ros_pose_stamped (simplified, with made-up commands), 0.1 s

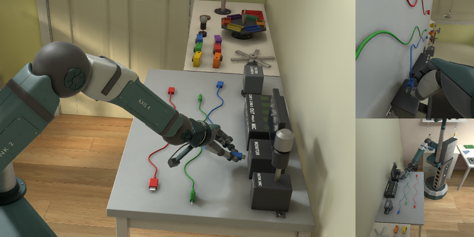R 90 732 48, 55 55 -63, -71 70 0, 8, tips 16 30 124, 15 62 126, 7 45 63. Base. Camera 749 -62 796, -63 56 -53, 65 76 3
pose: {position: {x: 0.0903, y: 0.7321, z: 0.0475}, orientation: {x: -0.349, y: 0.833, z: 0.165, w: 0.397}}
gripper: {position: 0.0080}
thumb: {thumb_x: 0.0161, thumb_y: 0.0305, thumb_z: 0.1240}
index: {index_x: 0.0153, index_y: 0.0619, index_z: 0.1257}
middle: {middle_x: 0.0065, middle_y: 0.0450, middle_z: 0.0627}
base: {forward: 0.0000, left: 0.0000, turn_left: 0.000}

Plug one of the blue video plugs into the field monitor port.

pose: {position: {x: 0.0946, y: 0.7376, z: 0.0473}, orientation: {x: -0.346, y: 0.834, z: 0.163, w: 0.398}}
gripper: {position: 0.0000}
thumb: {thumb_x: 0.0169, thumb_y: 0.0388, thumb_z: 0.1219}
index: {index_x: 0.0164, index_y: 0.0540, index_z: 0.1234}
